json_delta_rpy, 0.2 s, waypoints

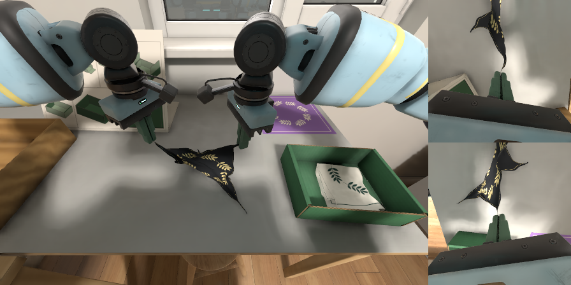R 513 -69 875, 1 0 -100, 95 31 1, 2. L 528 158 878, 0 0 -100, -84 54 0, 2. Base. Head 0 46. Camera 241 0 1153, 70 0 -72, 0 -100 0

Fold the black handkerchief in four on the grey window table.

{"right": {"position": {"x": -6.7, "y": -1.0, "z": 22.3}, "rotation": {"roll": -0.3, "pitch": 0.3, "yaw": 1.7}, "grip": 0.00}, "left": {"position": {"x": -10.0, "y": -1.9, "z": 22.3}, "rotation": {"roll": 0.0, "pitch": -0.1, "yaw": 3.3}}, "base": {"forward": 0.0, "left": -0.5, "turn_left": 0.0}, "head": {"pan": 0.0, "tilt": -0.6}}
